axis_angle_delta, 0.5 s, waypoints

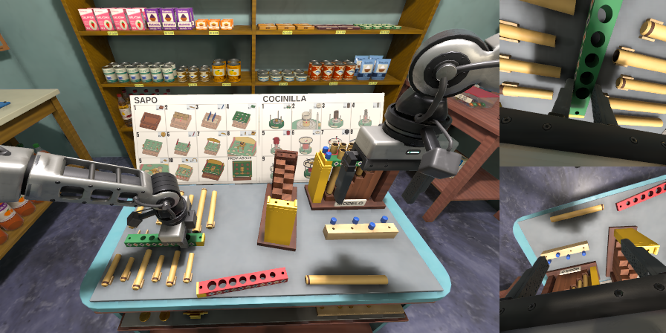R 381 -214 283, 0 0 -100, 0 100 0, 110. L 460 177 31, 12 0 -99, 99 2 12, 27. Base. Head 0 39. Camera 126 0 551, 78 0 -63, 0 -100 0

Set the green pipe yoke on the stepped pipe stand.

right rotation: -0.97 0.23 -0.01 0.1
left position: -0.6 -0.3 5.2; gripper: 2.0
base: 0.0 0.0 0.0
